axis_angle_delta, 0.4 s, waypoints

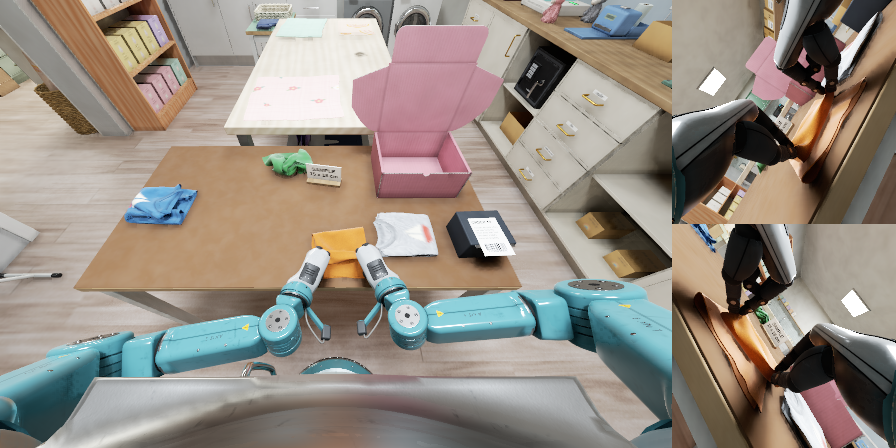R 416 -75 834, 62 0 -78, 72 39 57, 0, tips 15 38 125, 16 52 126, 6 45 63. L 407 41 835, 63 0 -78, -72 39 -58, 0, tips 15 -40 125, 17 -53 126, 7 -45 63. Base. Head 0 54. Camera 137 0 1364, 58 0 -81, 0 -100 0

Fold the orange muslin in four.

right position: -0.2 0.0 -0.2; rotation: 0.16 -0.96 0.22 0.2; gripper: 0.0; thumb: 0.2 2.0 -0.8; index: 0.4 -2.1 -0.9; middle: 0.0 0.0 0.1
left position: 0.1 0.1 -0.2; rotation: 0.28 -0.95 -0.10 0.3; thumb: 0.1 -2.0 -0.8; index: 0.3 2.1 -0.9; middle: 0.0 0.0 0.0
base: 0.0 0.0 0.0
